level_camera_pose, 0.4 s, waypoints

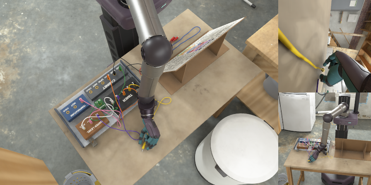R -32 1152 212, -49 57 -66, 77 -6 -63, 17, tips 11 24 123, 15 68 125, 6 44 74, -10 40 66, -21 39 59. Base. Camera 1149, -5 92 38, 100 5 0
R492788303451557434577494437017t500500500i500500500m500500500r500500500l500500500 B500500500

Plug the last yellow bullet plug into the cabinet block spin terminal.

R492789303451557435577494437000t503507501i501492500m500501499r500500499l501500499
